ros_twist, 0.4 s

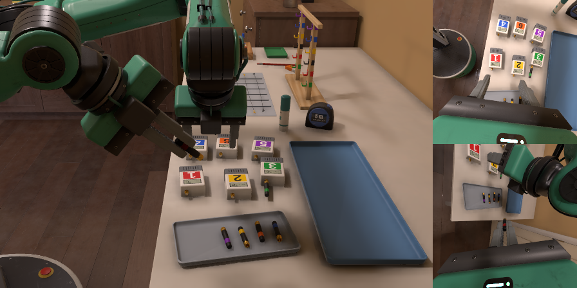R 659 300 236, 13 70 -71, 13 69 71, 8. L 541 430 154, -38 26 -89, 57 82 0, 66. Camera 1109 35 506, -72 52 -46, 58 81 0

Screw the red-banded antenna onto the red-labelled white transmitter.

right_twist: {linear: {x: 0.000, y: 0.000, z: 0.000}, angular: {x: 0.00, y: 0.00, z: 0.00}}
right_gripper: {position: 0.000}
left_twist: {linear: {x: -0.042, y: 0.015, z: -0.037}, angular: {x: -0.21, y: -0.15, z: -1.46}}
left_gripper: {position: 0.066}
